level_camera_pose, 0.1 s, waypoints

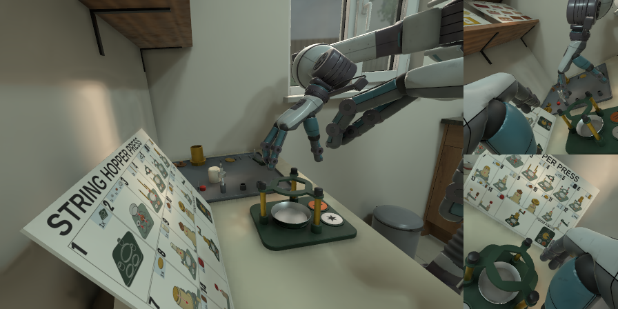R 156 195 535, 0 100 -1, -98 0 -19, 119, tips 22 -13 152, 33 129 154, 9 124 155. L 197 110 251, -27 90 35, 54 45 -71, 119, tips 21 14 152, 30 -130 154, 6 -130 154. Base. Camera 344, -2 30 95, 100 7 0
R539549384500600499402500481119t500500500i500500500m500500500 L549527313473590535554545429119t500500500i500500500m500500500 B500500500

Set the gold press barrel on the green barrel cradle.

R539549384501600500402501481117t500505502i500498501m500499500 L549527313473590535554544428119
